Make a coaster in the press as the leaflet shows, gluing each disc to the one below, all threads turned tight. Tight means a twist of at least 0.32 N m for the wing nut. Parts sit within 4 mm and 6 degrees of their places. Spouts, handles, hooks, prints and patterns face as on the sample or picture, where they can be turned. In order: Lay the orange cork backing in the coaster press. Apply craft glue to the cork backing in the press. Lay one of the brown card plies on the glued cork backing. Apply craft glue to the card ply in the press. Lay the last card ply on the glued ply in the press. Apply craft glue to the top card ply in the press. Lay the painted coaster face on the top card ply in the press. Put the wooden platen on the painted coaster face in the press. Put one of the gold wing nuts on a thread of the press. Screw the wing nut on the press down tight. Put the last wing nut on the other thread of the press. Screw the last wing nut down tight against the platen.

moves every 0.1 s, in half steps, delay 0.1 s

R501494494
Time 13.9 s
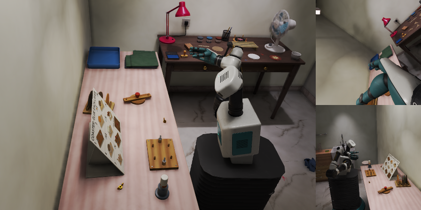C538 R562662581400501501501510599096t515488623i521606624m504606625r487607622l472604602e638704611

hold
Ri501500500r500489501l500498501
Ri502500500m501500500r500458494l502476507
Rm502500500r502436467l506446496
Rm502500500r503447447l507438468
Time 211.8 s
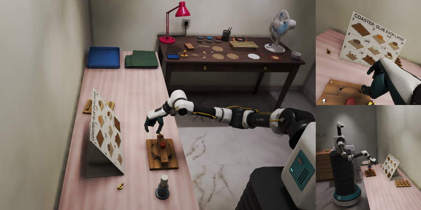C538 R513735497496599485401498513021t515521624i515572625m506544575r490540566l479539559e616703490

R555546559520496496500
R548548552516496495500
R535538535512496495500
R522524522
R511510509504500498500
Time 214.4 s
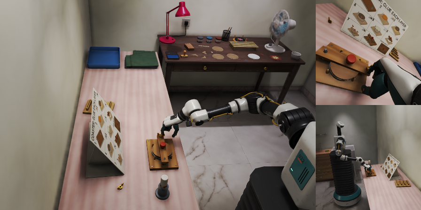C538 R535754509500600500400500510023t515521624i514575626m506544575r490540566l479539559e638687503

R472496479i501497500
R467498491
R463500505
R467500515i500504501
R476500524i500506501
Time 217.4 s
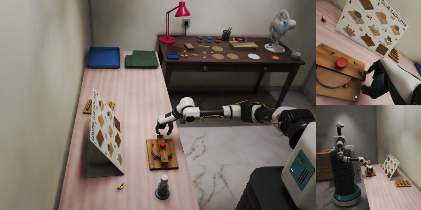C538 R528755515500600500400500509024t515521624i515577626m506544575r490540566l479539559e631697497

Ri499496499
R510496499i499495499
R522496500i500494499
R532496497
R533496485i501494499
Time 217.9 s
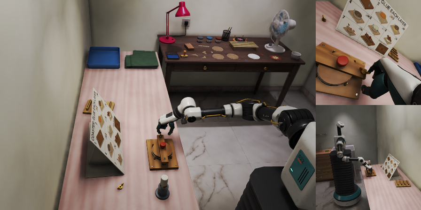C538 R530755515500600500400500509023t515521624i514575626m506544575r490540566l479539559e632695499

R528496474i501494499
R521496466i501493499
R509496465
R497496464
R485496467
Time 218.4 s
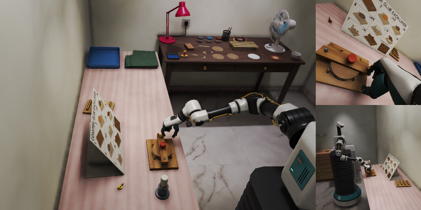C538 R535755509500600500400500510021t515521624i515571625m506543574r490540566l479539559e638688503

R474498474
R467498487i500500501
R464500499i500502501
R465500511i500503501
R470500522i500505501
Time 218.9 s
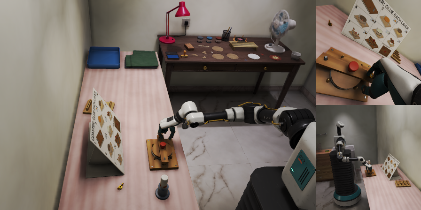C538 R529755506500600500400500510018t515521624i515566625m506543574r490540566l479539559e634699497

R481500529i500506501
R495498534i499507501
R509498533i499507500
R520496528i498506500
R531496519
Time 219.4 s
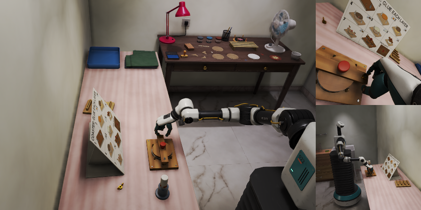C538 R526755513500600500400500509022t515521624i516574626m506544575r490540566l479539559e629700495

R536496507
R537496493i499498500
R532496481i499496500
R523496470i500494499
R513496463i501493499
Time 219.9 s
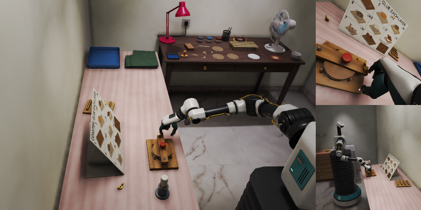C538 R534755513500600500400500509025t515521624i514578626m506544575r490540566l479539559e636690502

R503498460i501492499
R491496461i501493500
R480496470i501496500
R469496481i501498500
R466498493
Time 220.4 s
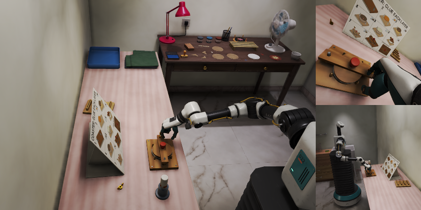C538 R533755506500600500400500510020t515521624i515569625m506543574r490540566l479539559e637693501

R465500507i500502500
R470500518i500503501
R478500526i500505501
R488498527i499506501
R496498526i499505501
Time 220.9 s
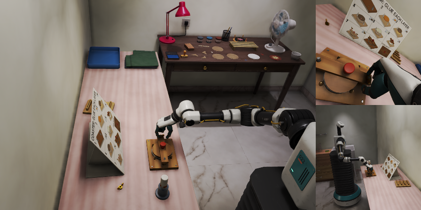C538 R526755509500600500400500509020t515521624i516569625m506544575r490540566l479539559e630702494

R500496518i499505500
R503496512i498506500
R502492504
R498484498i498502500
R494472496
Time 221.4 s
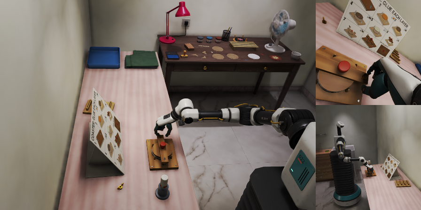C538 R526755512500600500400500509023t515521624i515575625m506544575r490540566l479539559e629701495

R491460491i499499500
R491460489500492500500i500498500
R493468491500476502500i501497500
R496482496500472502500
hold
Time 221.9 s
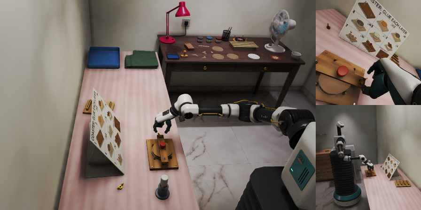C538 R524748511500600500400500500022t515521624i515574626m506544575r490540566l479539559e628697497

hold
hold
Rt500505500i500494500
R502500496t500504499i500495499
R502502498t501518496i502482495m500500497r500501498l500501499
R502504498t500503500i500495500m501500500r500501500l500501500
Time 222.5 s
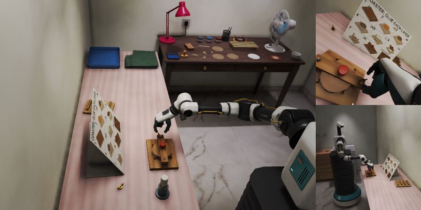C538 R524748511499600500400499496017t515524624i516569625m506544575r490540566l479539559e627696498

R500504498i499499501r500500501
R500504498t499497502i498503502l500500501
R500504498i499500501
R500504498t501513497i502487496m499500499r500500499l500500499
R502504496500502498500t500501500i500499500m499500500r500500499l501500500
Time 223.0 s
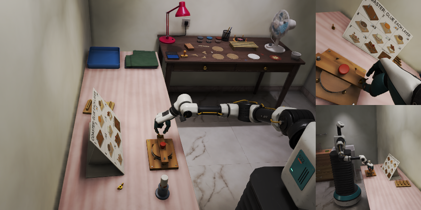C538 R524750511499600500400499496009t515529624i515564625m507544574r490540566l479539560e627697497

R502506496
R502512498t500495502l500500501
R500518498t500498501
R500520498
R500518496502502500500
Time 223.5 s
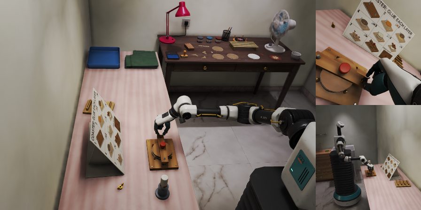C538 R524753511500600500400500497007t515531624i515562625m506544574r490540566l479539560e626700495

R502510498502516500500r500500501
R500502498500532500500
R502498498500554500500
R502498498500572500500
R502498496500576500500
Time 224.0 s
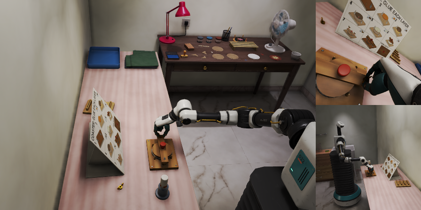C538 R524756511500600500401500516007t515531625i515562625m506544574r490540566l478539560e627705492

R500498498500572500500
R500498498500568500500
R500498498500568498500
R500498498500566498500t503501500
R500498498500564498500t504501500
